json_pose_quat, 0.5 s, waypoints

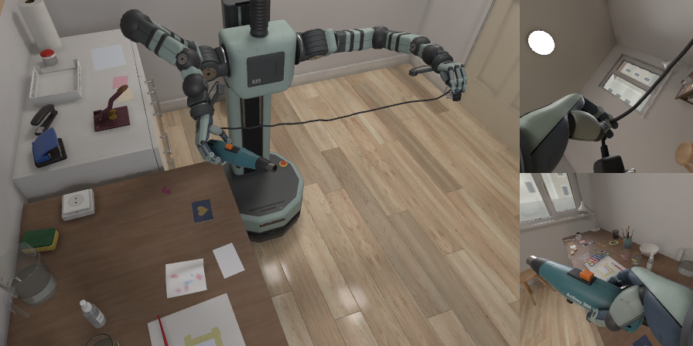R 556 -265 325, 54 58 -61, 63 -76 -16, 38, tips 12 12 104, 17 65 105, 4 61 106, -11 60 102. L 546 476 348, 86 -12 -50, -47 24 -85, 0, tips 12 -46 100, 18 -38 104, 4 -31 99, -10 -38 103. Camera 1254 -400 1025, -64 21 -74, 32 95 0
{"right": {"position": [0.556, -0.265, 0.325], "rotation": [0.216, -0.855, -0.270, -0.387], "gripper": 0.038, "thumb": [0.012, 0.012, 0.104], "index": [0.017, 0.065, 0.105], "middle": [0.004, 0.061, 0.106], "ring": [-0.011, 0.060, 0.102]}, "left": {"position": [0.546, 0.476, 0.348], "rotation": [0.359, -0.510, 0.701, -0.346], "gripper": 0.000, "thumb": [0.012, -0.046, 0.100], "index": [0.018, -0.038, 0.104], "middle": [0.004, -0.031, 0.099], "ring": [-0.010, -0.038, 0.103]}}

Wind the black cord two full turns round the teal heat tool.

{"right": {"position": [0.560, -0.230, 0.343], "rotation": [0.333, -0.782, -0.456, -0.263], "gripper": 0.023, "thumb": [0.018, 0.069, 0.068], "index": [0.017, 0.028, 0.089], "middle": [0.005, 0.041, 0.097], "ring": [-0.010, 0.050, 0.100]}, "left": {"position": [0.558, 0.485, 0.342], "rotation": [0.352, -0.558, 0.670, -0.340], "thumb": [0.024, -0.083, 0.060], "index": [0.014, -0.008, 0.081], "middle": [0.005, -0.025, 0.095], "ring": [-0.010, -0.038, 0.102]}}
